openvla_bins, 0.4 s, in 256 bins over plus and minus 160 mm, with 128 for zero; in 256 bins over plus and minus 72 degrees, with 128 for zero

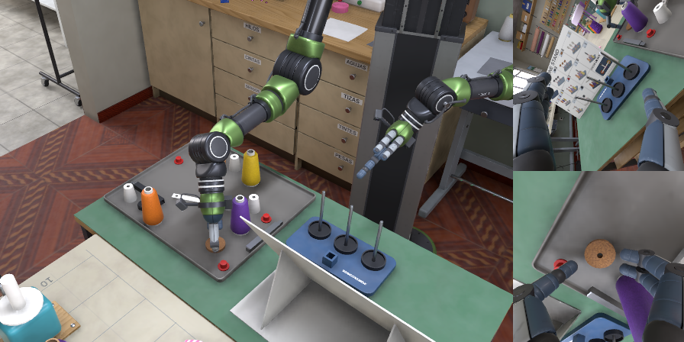R -102 166 1268, 1 78 63, -8 -63 77, 57, tips 0 -37 135, 12 36 136, -12 36 137. L 283 -19 1268, -68 65 -34, -13 35 93, 126, tips 0 75 145, 12 -74 147, -12 -74 147. Base. Camera 1787, 0 -77 -63

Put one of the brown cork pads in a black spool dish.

127 137 136 128 129 129 115 128 128 128 128 128 128 128 128 128 128 128 128 128 128 128 255 128 128 128 128 128 128 128 128 128 128 128 128
